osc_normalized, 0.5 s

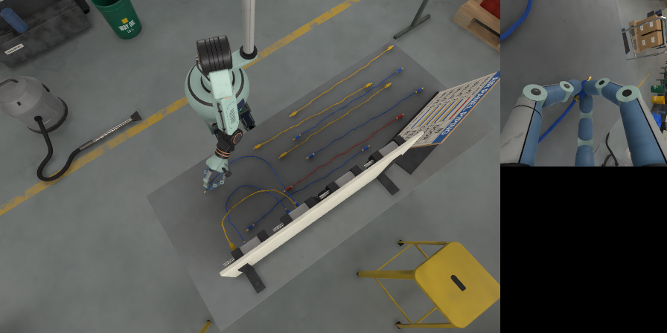R 370 -310 892, 32 -75 -58, -68 -61 41, 8, tips 0 -12 145, 8 4 144, -11 10 145. Base. Camera 844 -285 2083, -35 13 -93, 54 84 -8

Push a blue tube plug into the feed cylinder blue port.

[-0.008, 0.010, 0.134, 0.000, 0.000, 0.000, 0.90, 0.000, -0.016, 0.003, 0.000, 0.000, 0.000, -0.014, 0.012, 0.008, 0.000, 0.000, 0.000]
